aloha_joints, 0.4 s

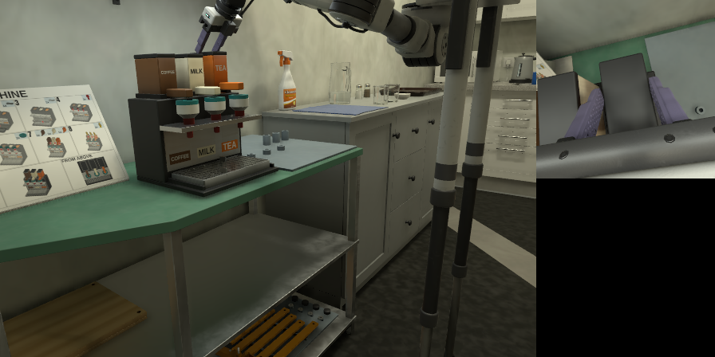R joints -89 102 73 98 84 65 -13, 768 308 1156, 64 -1 -77, -1 -100 0, 57. Torso joints 665. Base. Camera -131 1164 1103, 60 -75 -27, -79 -62 -3
[-1.558, 1.778, 1.281, 1.711, 1.463, 1.136, -0.219, 0.52, 0.665, 0.000, 0.000, 0.000]

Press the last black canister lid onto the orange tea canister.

[-1.564, 1.770, 1.289, 1.722, 1.471, 1.128, -0.223, 0.62, 0.665, 0.000, 0.000, 0.000]
